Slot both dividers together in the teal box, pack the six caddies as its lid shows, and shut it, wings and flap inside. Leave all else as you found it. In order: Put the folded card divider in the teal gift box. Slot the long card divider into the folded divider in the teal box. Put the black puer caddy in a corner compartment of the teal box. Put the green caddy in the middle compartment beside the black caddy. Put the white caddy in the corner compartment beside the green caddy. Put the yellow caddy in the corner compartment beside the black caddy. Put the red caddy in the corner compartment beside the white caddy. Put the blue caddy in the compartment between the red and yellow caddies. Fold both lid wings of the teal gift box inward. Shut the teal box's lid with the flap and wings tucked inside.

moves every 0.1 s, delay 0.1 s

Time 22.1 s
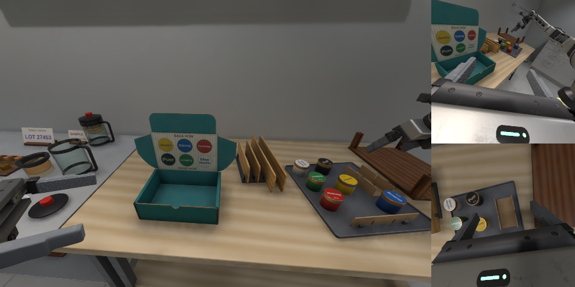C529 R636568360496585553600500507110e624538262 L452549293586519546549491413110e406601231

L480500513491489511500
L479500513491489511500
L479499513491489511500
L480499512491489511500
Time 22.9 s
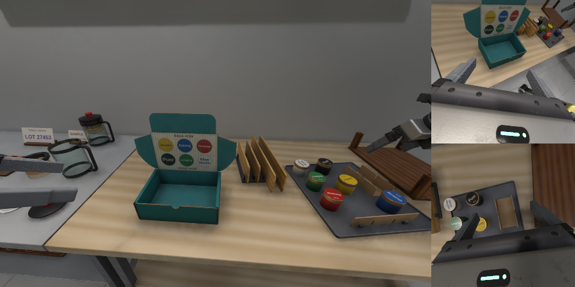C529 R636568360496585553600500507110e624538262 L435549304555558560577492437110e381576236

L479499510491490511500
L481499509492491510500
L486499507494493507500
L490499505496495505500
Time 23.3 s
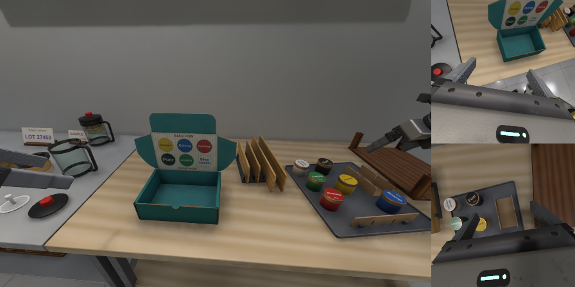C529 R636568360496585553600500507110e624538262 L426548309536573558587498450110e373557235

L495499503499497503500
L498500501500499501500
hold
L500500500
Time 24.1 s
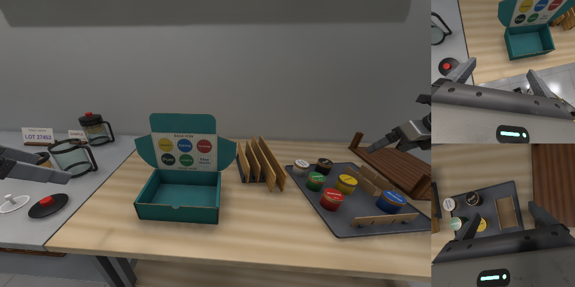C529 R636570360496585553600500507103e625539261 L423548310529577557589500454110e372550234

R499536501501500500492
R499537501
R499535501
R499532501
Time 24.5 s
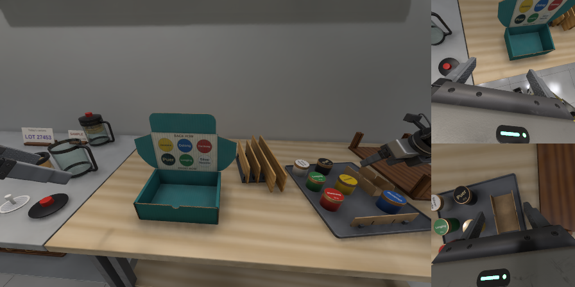C529 R635584360496585553600500507084e625542260 L423548310529577557589500454110e372550234

R500528500
R501522500
R500517500
R500510500
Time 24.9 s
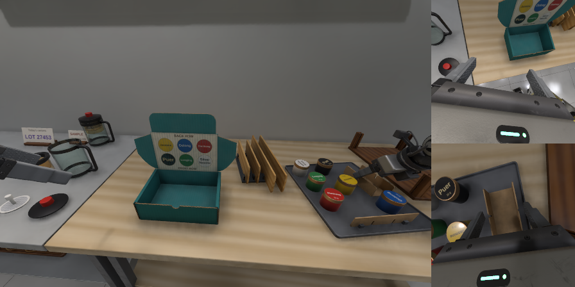C529 R635596360496585553600500508084e625545260 L423548310529577557589500454110e372550234

hold
hold
R500499500500499500492
hold
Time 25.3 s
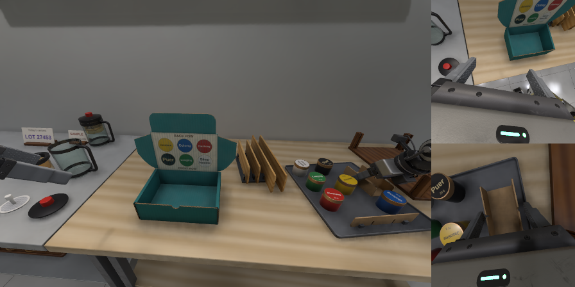C529 R635599360496585553600500508084e625546260 L423548310529577557589500454110e372550234

hold
hold
R499500500500500500486
hold
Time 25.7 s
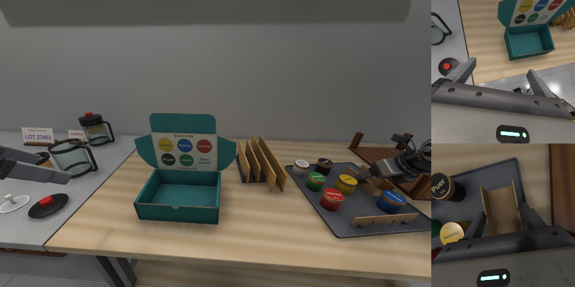C529 R635599360496584553600500508076e625546260 L423548310529577557589500454110e372550234

hold
hold
R501490500
R501478500
R500463500
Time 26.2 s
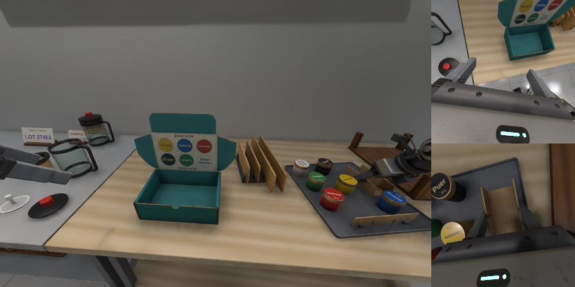C529 R635599360496585553600500508064e625545260 L423548310529577557589500454110e372550234

R498453499
R490450497500501500500
R479456494
R464472491499501500500
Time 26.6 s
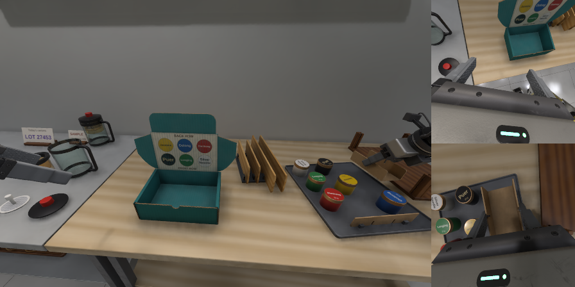C529 R633579360496584553600500508064e625541259 L423548310529577557589500454110e372550234

R453488488500502500500
R447497486500502500500
R446500485500502500500
R446501486500502500500
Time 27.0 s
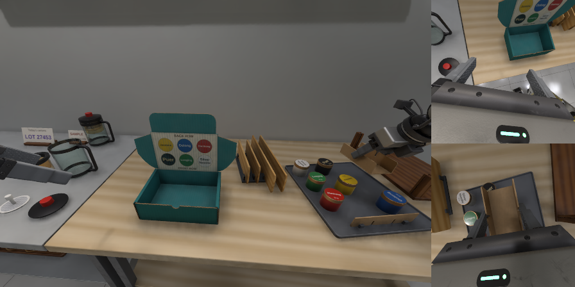C529 R615571355498584553600499505064e627539255 L423548310529577557589500454110e372550234

R446501486500502500500e499498506
R445500486500502501500e497497510
R445500486500502501500
R446500486499502500500
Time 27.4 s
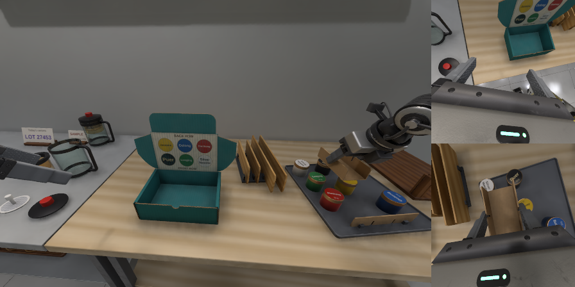C529 R591571349500584554600499502064e626539257 L423548310529577557589500454110e372550234

R446500486499502500500
R446500486500502501500
R447500486500502501500
R447500486500502500500e479500535
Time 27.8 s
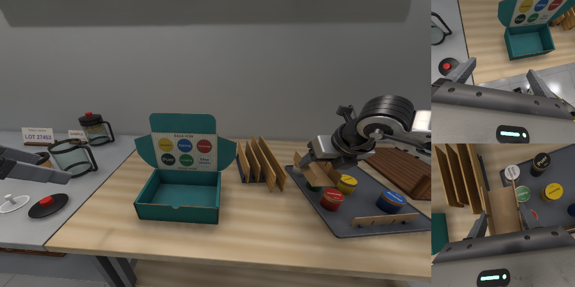C529 R571571343501584554600499499064e622540267 L423548310529577557589500454110e372550234

R446500486500502500500e473499538
R445500488500502500500e468500540
R445500490e462501540
R445501493500501500500e455499539
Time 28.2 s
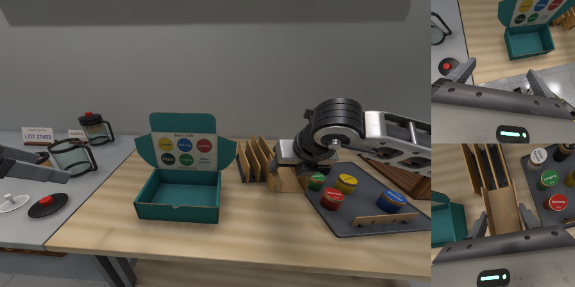C529 R545571337503584554600499496064e610540284 L423548310529577557589500454110e372550234

R445500495500502500500
R444500497
R444500499e448490526
R444500502500500501500e448484520
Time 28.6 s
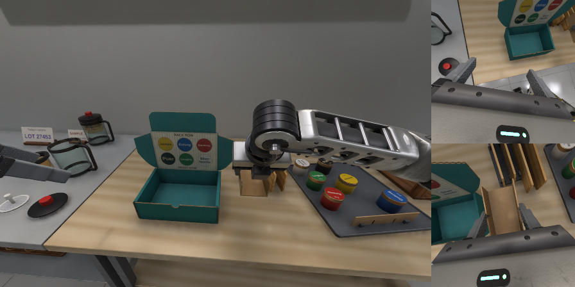C529 R521571334504584554600499494064e589539299 L423547310529577557589500454110e371549234

R444500505500501501500e446488516
R444500506
R445500506
R448504505
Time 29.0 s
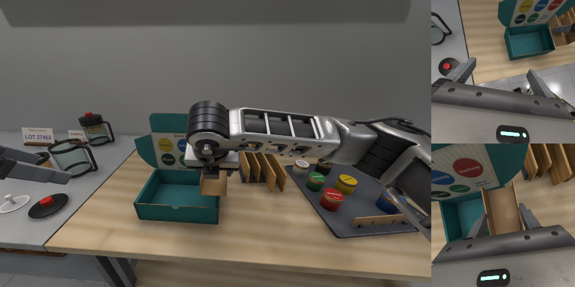C529 R497572336505584553600499492064e566535307 L423548310529577557589500455110e372550234

R453508505
R468512504500500500500
R483513502
R493510501
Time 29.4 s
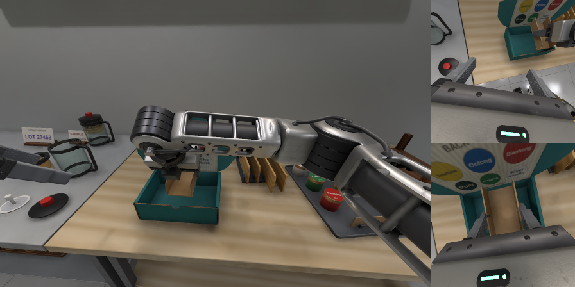C529 R478575338505584553600499492064e547536307 L423548310529577557589500454110e372550234

R497506501
hold
R499501500
hold
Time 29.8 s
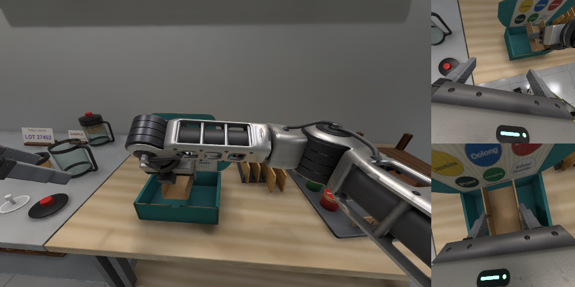C529 R476578338505584553600499492064e545537307 L423548310529577557589500454110e372550234

R500501500
hold
hold
hold
R499508505
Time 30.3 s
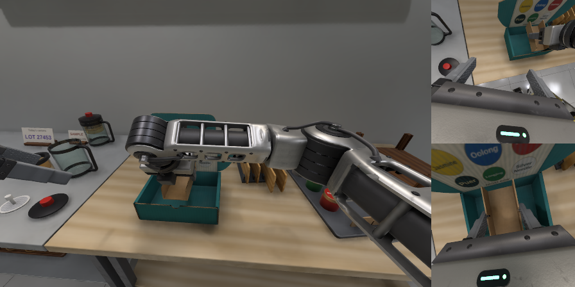C529 R476578338505584553600500492064e545537307 L423548310529577557589500454110e372550234

R499516510
R499523508501500500500
R500526503
R500527500
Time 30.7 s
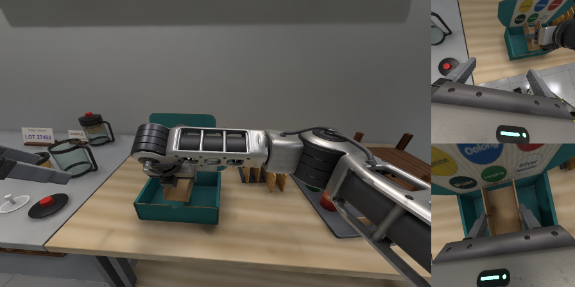C529 R475584341505584554600500492064e545540306 L423548310529577557589500454110e372550234

R500525500
R500520500
R500516500
R500512500
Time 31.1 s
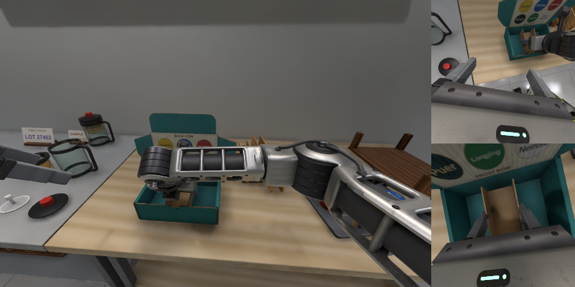C529 R475595341505584554600500492064e545546306 L423548310529577557589500454110e372550234

R500511500
R500507500
R500502500500500500514
hold
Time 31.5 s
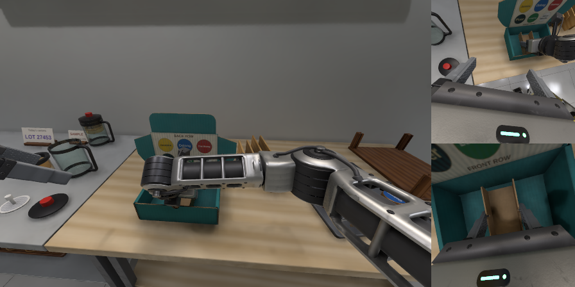C529 R475599341504584554600500492064e545548306 L423548310529577557589500454110e372550234

hold
hold
hold
hold
R500490500
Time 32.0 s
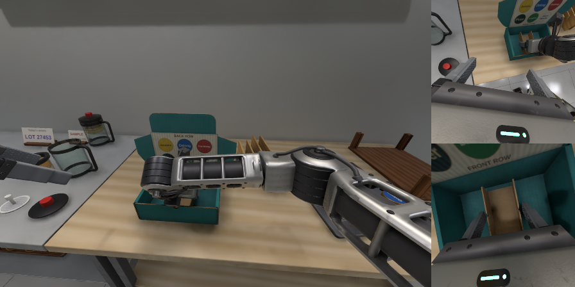C529 R475599341504584554600500492078e545548306 L423548310529577557589500454110e372550234

R500477500
R500463500
R502455499500499500493
R513455498500498500500
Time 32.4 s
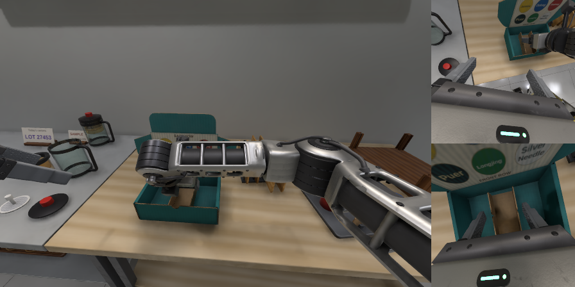C529 R475587341504584554600500493074e545543306 L423548310529577557589500454110e372550234

R526462496499496500488
R540478494499494500500
R550493493500493500488
R554500492500493500500
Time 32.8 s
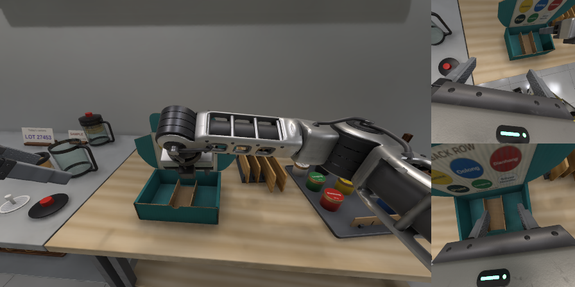C529 R485574339501584554600500498059e557536307 L423548310529577557589500454110e372551234

R555501491499492499490
R554502491499491499500
R554502492499491499492
R554501492499489499500
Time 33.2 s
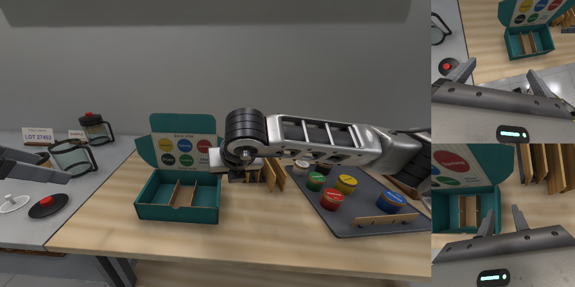C529 R512574335494584554599500512029e583537302 L423548310529577557589500454110e372551234

R553500492499486499495
R552500492499484500500e558499452
R550501493499483499500
R545500494499481499500
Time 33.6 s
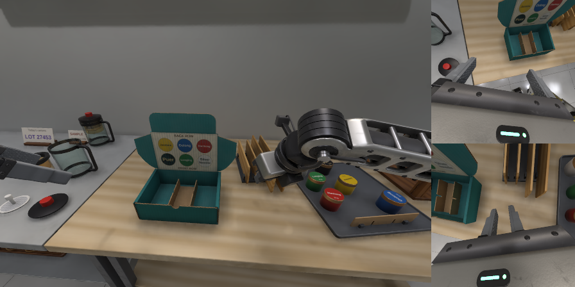C529 R534574332483585550594499533024e609538285 L423548310529577557589500454110e372550234

R540500494499480499500
R537500495499481499500
R536500495499481499500
R536500494500481499500
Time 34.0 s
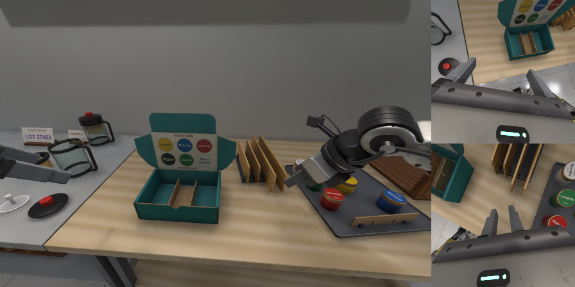C529 R551574329471586542581499558024e623538265 L423548310529577557589500454110e372550234

R536501494500480499500
R536501494499480499500
R536500494499480499500
R536500494499480499500
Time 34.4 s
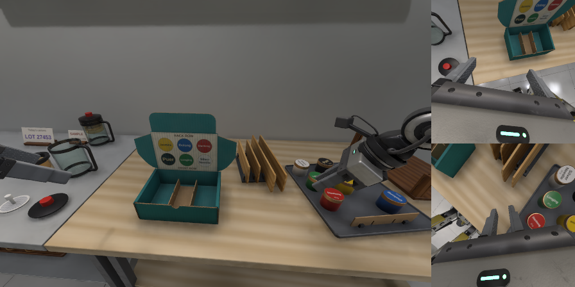C529 R565574327462586534564498577024e628538251 L423548310529577557589500454110e372550234

R536500494500480499500
R536501494500480499500
R537501493499481499500
R537500493499481499500
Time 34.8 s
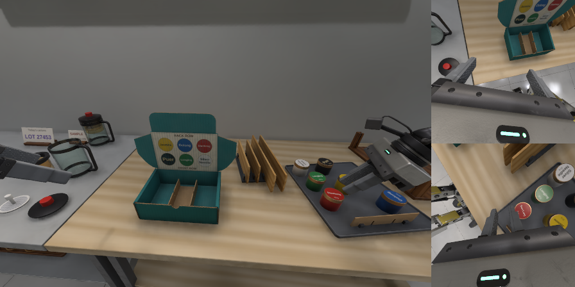C529 R583574324454587519536499593024e629537246 L423548310529577557589500454110e372550234

R537500493500480499500
R537501494500480499500
R538503494499481499500
R539511494499484498500
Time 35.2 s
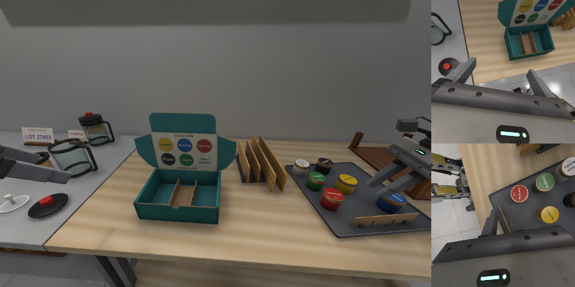C529 R597574321452587507512499599024e629537247 L423548310529577557589500454110e372550234

R539519494500488498500
R529519495500493499500
R517515498500497500500
R508509499
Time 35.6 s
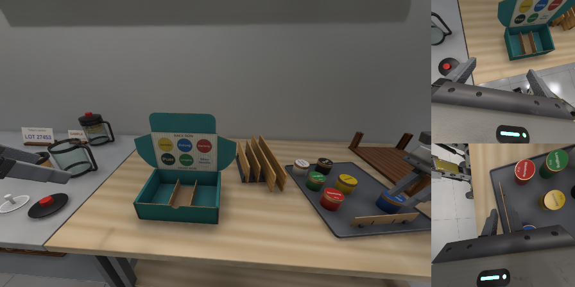C529 R613581319452588497493500600024e628538249 L423548310529577557589500454110e372550234

R504505500
R502502500
R501502500
R501501500
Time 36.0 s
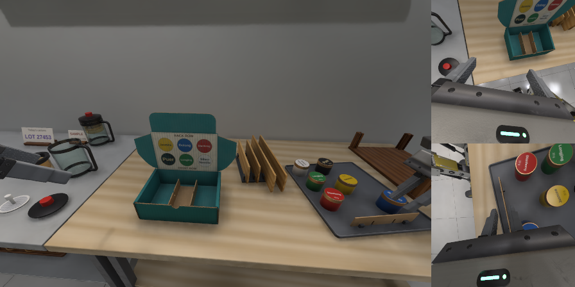C529 R615583319452588497493500600024e628539249 L423548310529577557589500454110e372550234

hold
hold
hold
R500510501500499499500
R500521502
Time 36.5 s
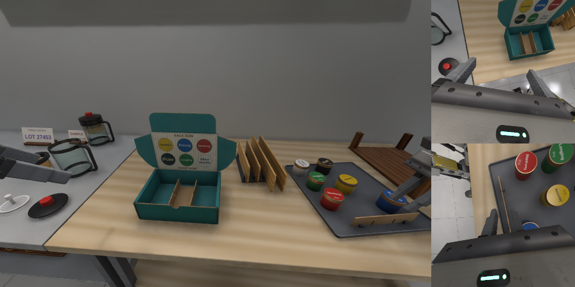C529 R615583319453588497493500600024e628539249 L423548310529577557589500454110e372550234

R500527502
R500527501
R500523501
R500517500
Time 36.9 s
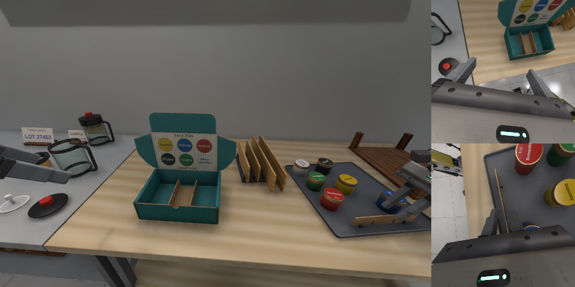C529 R615592319453588496492500600024e628540250 L423548310529577557589500454110e372550234

R500508500
R500502500
hold
R500500500500500500497
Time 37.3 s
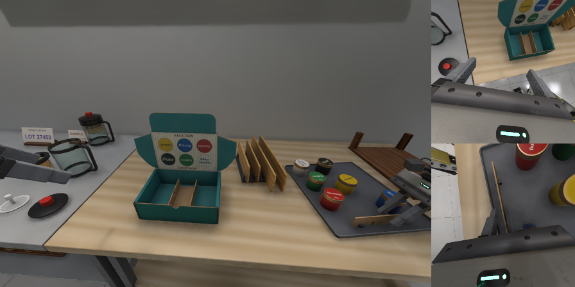C529 R615598319453588496492500600024e628541251 L423548310529577557589500454110e372550234

hold
R500500500500500500497
hold
R500500500500500500497
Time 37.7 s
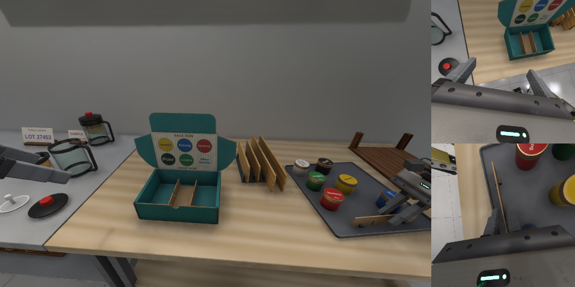C529 R615598319453588496492500600018e628541251 L423548310529577557589500454110e372550234

hold
R500500500500500500497
hold
R500500500500500500497
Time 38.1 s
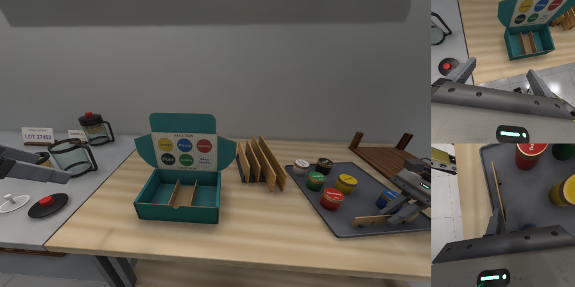C529 R615598319453588496492500600012e628541251 L423548310529577557589500454110e372550234

hold
R500500500500500500497
hold
R500500500500500500497
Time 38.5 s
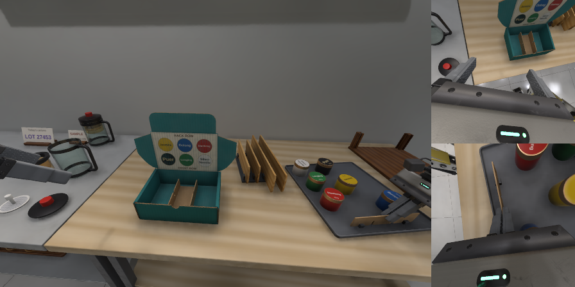C529 R615598319453588496492500600002e628541251 L423548310529577557589500454110e372550234

hold
hold
R500500500500500500507
hold
hold
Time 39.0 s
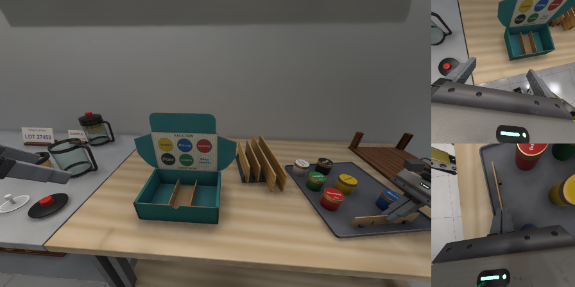C529 R615598319453588496492500600001e628541251 L423548310529577557589500454110e372550234

hold
hold
R500489500
R500477500
R500463500
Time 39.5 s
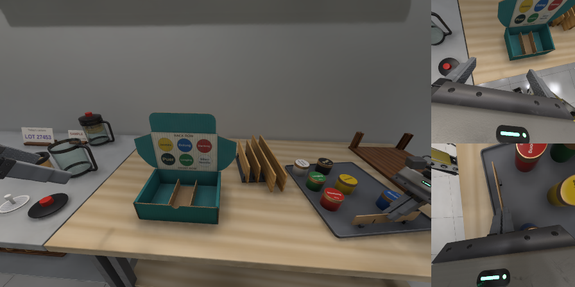C529 R615595319453588496492500600001e628541251 L423548310529577557589500454110e372550234

R498454500
R488451502e499490503 Le500499500
R475457504
R461473506500501500500
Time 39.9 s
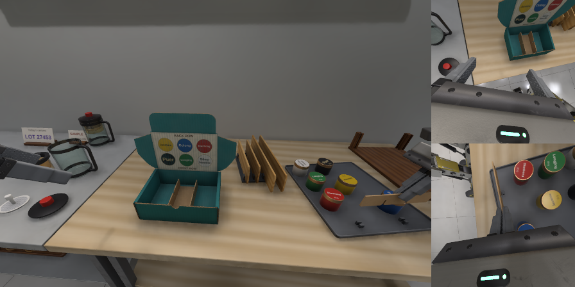C529 R612576320454589497492500600001e628538251 L423548310529577557589500454110e372550234

R450490508500502500500
R445498509500503501500
R444499509500503501500
R444500509500503500500
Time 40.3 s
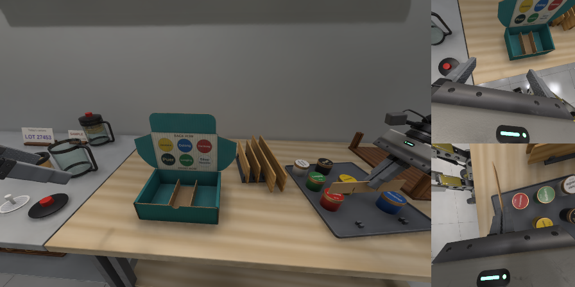C529 R590571323454589498495500600001e627537254 L423548310529577557589500454110e372550234

R444500509500502500500
R445500509500502501500
R445500509500503501500e489499527
R444500509500503500500e486497528
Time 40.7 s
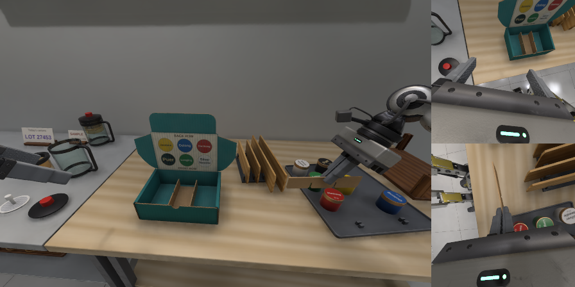C529 R566571327453588499499500600001e624538263 L423548310529577557589500454110e372550234

R444500508500502500500
R445500508500502500500
R445500509500503500500
R444500509
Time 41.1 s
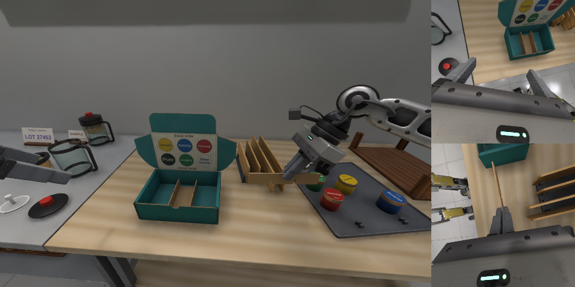C529 R545571330454589500502500600001e616538276 L423548310529577557589500454110e372550234

R444500508501502501500
R445500507
R445500507500502500500e464494528
R444500507
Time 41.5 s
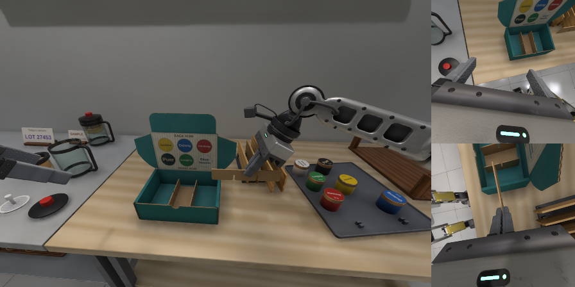C529 R518571334454589502505500600001e603538290 L423548310529577557589500454110e372550234

R444499507
R445500506501501501500
R446501506
R448504506501501500500
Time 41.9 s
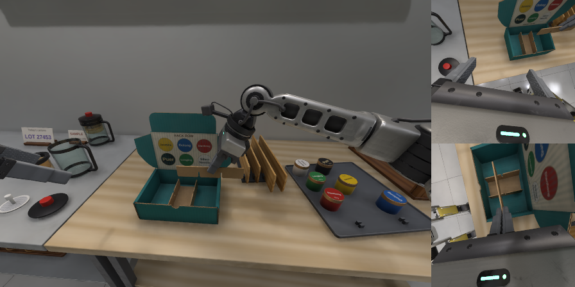C529 R494571337454589503507500600001e585535301 L423548310529577557589500454110e372550234

R452508505
R467511504
R484513502
R494510501
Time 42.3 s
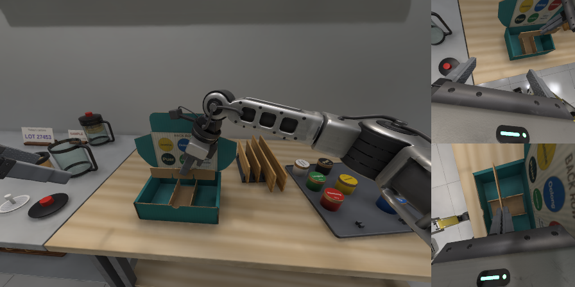C529 R477575339454589504507500600001e568536306 L423548310529577557589500454110e372550234

R497505500
R499502501
R500502501
R500501500
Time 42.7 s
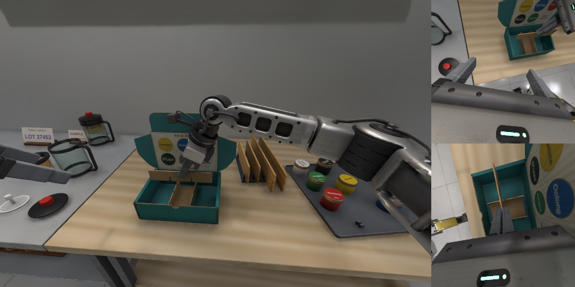C529 R475577339454589504507500600001e566537307 L423548310529577557589500454110e372550234

hold
hold
hold
R500510502499501500490
R501520503
